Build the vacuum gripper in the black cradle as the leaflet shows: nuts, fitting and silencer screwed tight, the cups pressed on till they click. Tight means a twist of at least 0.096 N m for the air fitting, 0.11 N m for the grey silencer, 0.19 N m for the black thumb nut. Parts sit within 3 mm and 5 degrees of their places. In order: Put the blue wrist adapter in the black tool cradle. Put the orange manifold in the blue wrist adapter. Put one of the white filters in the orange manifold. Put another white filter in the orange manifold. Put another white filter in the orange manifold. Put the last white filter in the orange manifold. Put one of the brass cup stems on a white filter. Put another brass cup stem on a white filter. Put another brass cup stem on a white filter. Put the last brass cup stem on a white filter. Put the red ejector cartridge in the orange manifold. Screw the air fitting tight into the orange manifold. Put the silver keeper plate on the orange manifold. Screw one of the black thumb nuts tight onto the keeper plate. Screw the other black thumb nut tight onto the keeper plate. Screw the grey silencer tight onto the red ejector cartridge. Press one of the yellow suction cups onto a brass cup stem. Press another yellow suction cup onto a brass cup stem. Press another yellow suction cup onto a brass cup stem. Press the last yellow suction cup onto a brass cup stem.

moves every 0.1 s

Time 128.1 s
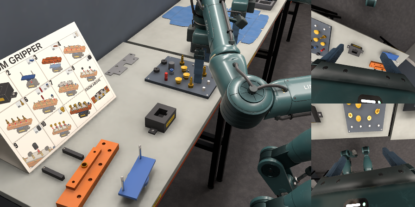C537 R565620509500600500529500596110e605597564 L529617444501600500471500404110e540593377

hold
B501502499
B503506497
B507511494
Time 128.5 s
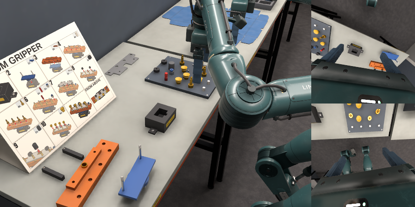C537 R564620509500600500530500595110e605597563 L528617444500600500471500404110e540593377

B511517490
B514523487
B516528484
B518531483
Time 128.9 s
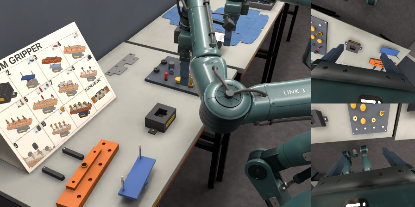C537 R558620504500600500534500594110e601597558 L519617441500600500467500406110e529593374

B521534481
B522535480
B523536479
B522536479
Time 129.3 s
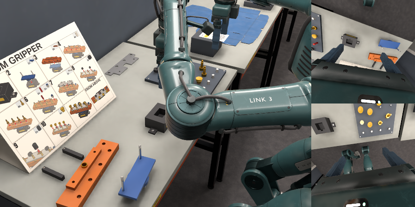C537 R549620498500600500539500592110e595597549 L506617437500600500461500408110e513593369

B522536480
B520534481
B519531482
B516527484
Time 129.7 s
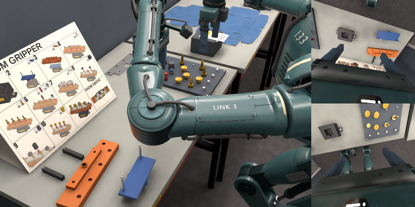C537 R540620492500600500544500590110e588597540 L494617434500600500456500410110e496593366

B514523487
B511518490
B507512493
B503506497
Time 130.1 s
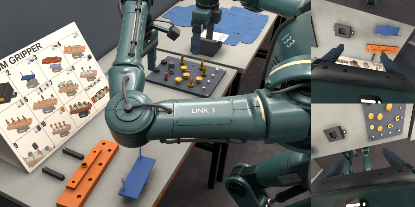C537 R535620490500600500547500589110e584597536 L487618432501600500454500411110e487593364

hold
hold
hold
hold
hold
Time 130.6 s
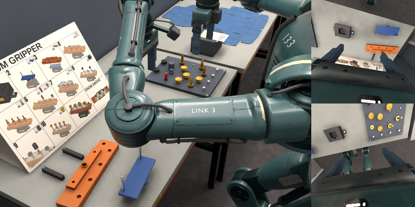C537 R535620490500600500546500589110e584597536 L488617432500600500454500411110e487593364

R500503500 L500503500
R500510500e500509500 L500510500e500509500
R500518500e500518500 L500518500e500518500
R500524500e500524500 L500524500e500524500
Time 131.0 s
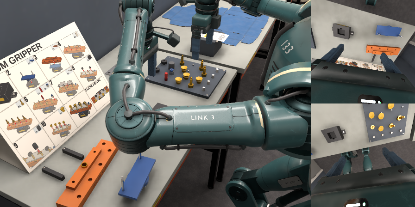C537 R535625490500600500546500589110e584601536 L488623432500600500454500411110e487597364

R500526500e501525500 L500526500e500525500
R500525500e501524500 L500525500e500524499
R500520500e500520500 L500520500e500520500
R500512500e498515500 L500512500e500515501
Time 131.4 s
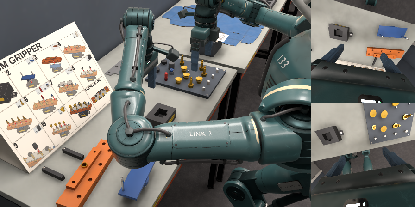C537 R535635490500600500546500589110e585611536 L488632432500600500454500411110e487607364

hold
hold
hold
hold
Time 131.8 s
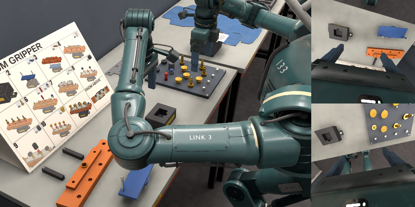C537 R535635490500600500546500589110e584613536 L488633432500600500454500411110e486608364

hold
R500493501e501491501 L500494499e499490498
R500487502500501500500e503481503 L500489498500501500500e500483495
R500487504500507500500e506478505 L500490495500504500500e499483491
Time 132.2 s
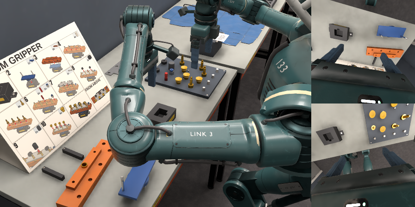C537 R535632490500600500548500588110e585609536 L488630432500600500453500412110e486605363

R501493505500516500464e508480504 L500497491500509500462e501485486
R501496506500531500500e515471506 L499504485500518500500e502483476
R501497508500545500500e518463505 L499510478500527500500e504483468
R501498510500553500500e517472504 L498518468500538500500e507488459
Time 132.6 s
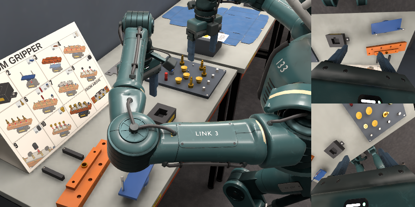C537 R536630493500600500584500554082e590597538 L487632424500600500428500430084e487598354

R502500512500556500500e513488503 L498525459500546500500e510502453
R502500513500557500500e511495503 L497527455500551500500e513512452
R502500513500557500500 L498526455500551500500
R502500513500556500500 L498523460499546500500
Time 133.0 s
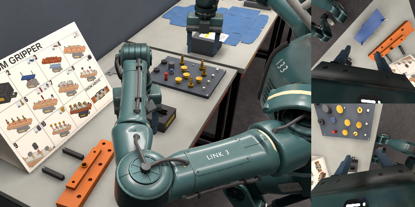C537 R536630498500600500597500475074e595593539 L486643406500600500400500494072e492601334

R502500513501556500500 L498519467499539501500
R502500513501557500500 L499513478500529500500
R502501513500557500500e510497502 L499508487500520500500
R502500513500556500500e511495502 L499507492500511500500
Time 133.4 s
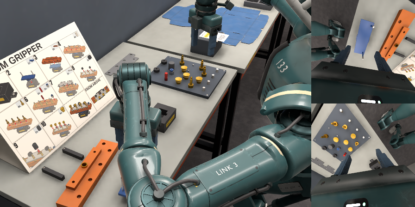C537 R537630504500600500547499412074e599593540 L486648397500600500405500532072e497604324

R502500513501556500500e509494501 L500507494
R501500512501556500500 L500505496
R501500513500557500500
R502500513500557500500
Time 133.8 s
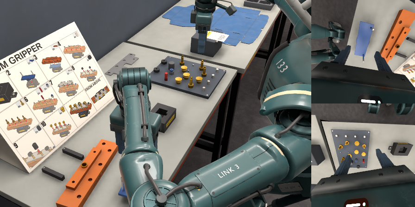C537 R538630509500600499468500405074e603591541 L486650396500600500406500533072e498605322

R502500513501557500500 L500500500
R502500513501556500500
R502500513500556500500
R502500513500556500500e507496500
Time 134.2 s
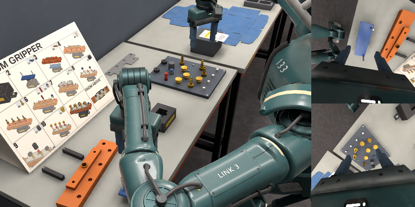C537 R539630515500600499409500458074e606591542 L486650396500600500406500533072e498605322

R502500512501556500500e507495500
R501500511501554500500e506496500
R501501509501550500500
R501502507500538500500
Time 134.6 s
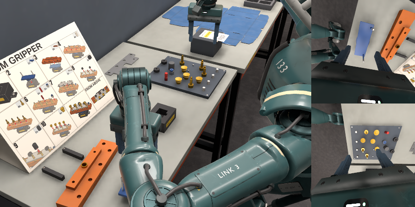C537 R539631519500600500405500531074e609590542 L486650396500600500406500533072e498605323

R501503505500526500500
R501507504500513500500
R501510503
hold
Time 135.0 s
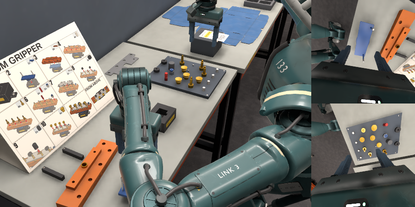C537 R540633520500600500412500547074e610591542 L486650396500600500406500533072e498605323

R500503500
hold
hold
L500506498
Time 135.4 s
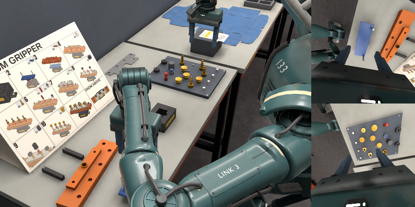C537 R540634520500600500411500546074e610591542 L486650396500600500406500533072e498605323

L501513496499501500500
L501523496
L500529498
L500532499
